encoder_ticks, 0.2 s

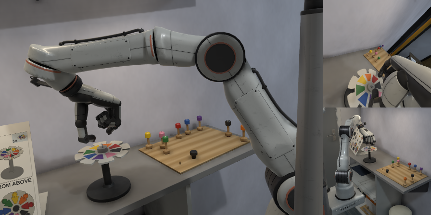R joints -48 21 72 -84 135 66, 509 301 181, 0 -2 -100, 30 -96 2, 27, tips 24 33 155, 24 99 156, 9 63 98, -14 59 87, -31 57 78. Torso joints 375. Base. Camera -257 548 469, 82 -51 -26, -55 -83 -10
1505,2289,2862,1094,3582,2800,27,24,33,155,24,99,156,9,63,98,-14,59,87,-31,57,78,375,0,0,2048

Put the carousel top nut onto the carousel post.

1505,2292,2852,1082,3596,2785,26,24,33,155,24,100,155,9,62,105,-14,58,90,-31,57,79,375,0,0,2048
